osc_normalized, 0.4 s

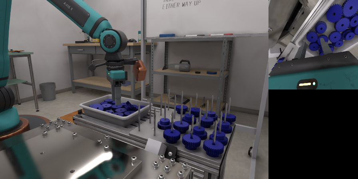R 697 20 83, 0 0 -100, -59 81 0, 48. Camera 960 -615 300, -27 93 -25, 96 28 -1

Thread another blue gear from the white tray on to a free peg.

[-0.210, 0.082, -0.173, -0.002, -0.001, -0.279, 0.19]
